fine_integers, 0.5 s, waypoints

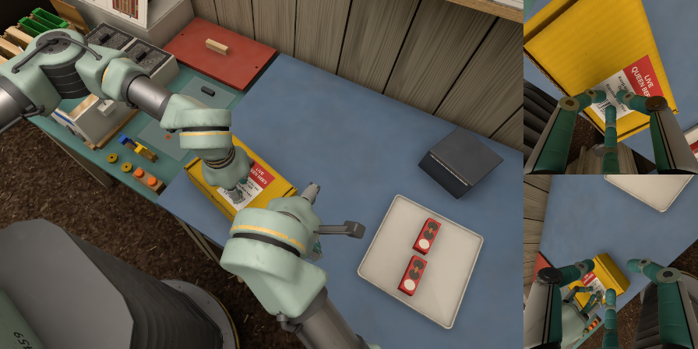R 484 -196 991, 48 12 -87, -86 -12 -50, 54, tips 0 -35 147, 30 17 146, -31 18 147. L 492 -21 884, 11 -1 -99, 99 -11 11, 18, tips 0 18 147, 14 -8 147, -15 -8 147. Base. Camera 313 -292 1524, 32 34 -88, 65 -76 -5
48430,-19626,99101,-20352,17481,-4120,5435,0,-3513,14659,3035,1738,14645,-3066,1773,14682,49186,-2109,88385,22780,20447,1086,1801,0,1795,14678,1427,-794,14665,-1455,-826,14659,0,0,0

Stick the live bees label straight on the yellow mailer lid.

48505,-19668,99002,-20356,17485,-4106,5406,0,-3534,14662,3070,1749,14644,-3052,1752,14682,50533,2851,93467,22795,20433,1102,6054,0,3495,14678,3172,-1896,14701,-3189,-1915,14683,0,-5,0
